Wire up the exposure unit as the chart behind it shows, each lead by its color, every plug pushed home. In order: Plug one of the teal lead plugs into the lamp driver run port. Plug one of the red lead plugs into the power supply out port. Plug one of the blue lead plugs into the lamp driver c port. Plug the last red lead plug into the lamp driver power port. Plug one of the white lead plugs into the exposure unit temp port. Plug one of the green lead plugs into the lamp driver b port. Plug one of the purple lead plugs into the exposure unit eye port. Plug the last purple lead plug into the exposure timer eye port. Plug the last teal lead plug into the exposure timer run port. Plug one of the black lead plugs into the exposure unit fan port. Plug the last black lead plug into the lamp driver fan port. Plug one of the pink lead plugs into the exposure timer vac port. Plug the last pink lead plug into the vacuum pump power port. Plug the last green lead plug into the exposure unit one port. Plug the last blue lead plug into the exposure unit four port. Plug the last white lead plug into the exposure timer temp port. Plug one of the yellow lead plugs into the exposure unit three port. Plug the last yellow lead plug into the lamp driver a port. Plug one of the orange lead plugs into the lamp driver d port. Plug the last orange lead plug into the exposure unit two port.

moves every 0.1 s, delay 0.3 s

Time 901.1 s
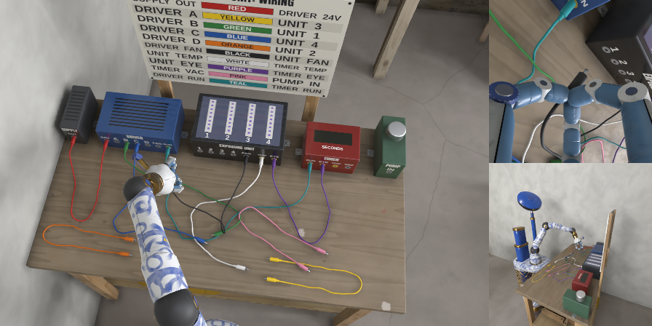C565 R444841398519578560594468512001t500490633i505502630m493506633e463773288

R494516528504496500500
R501507518
hold
R502499501t500508495i494497496m510492492
R501499501501500500500t500506496i495498497m508493493
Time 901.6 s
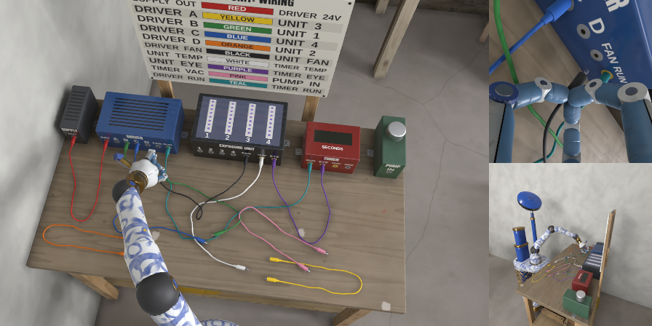C565 R434853412514571569592464518001t500490633i505502630m493506633e455783298

hold
R501500500
hold
R500497504
R499496507499501501500
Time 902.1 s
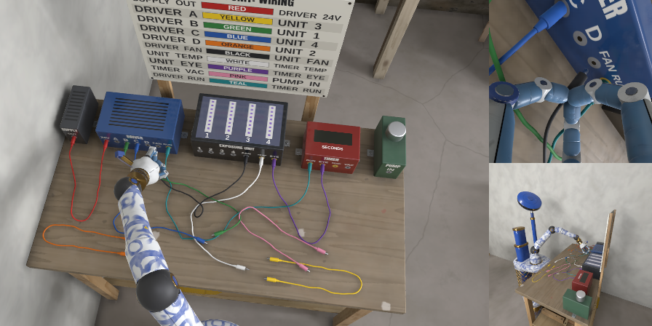C565 R435853413514570570592464518001t500490633i505502630m493506633e455783298

R501499508
R503503506
R503503504
R502501504
R501499504
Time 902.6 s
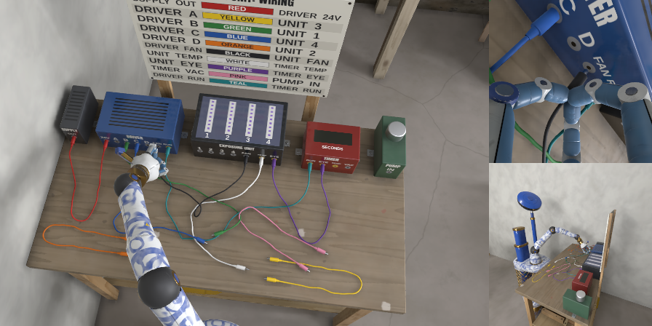C565 R435852416514571569592465518001t500490633i505502630m493506633e455785301

R501499505t500507495i494497496m510493492
Rt500508494i493497495m511492491
Rt500509494i492496494m512492490
hold
hold
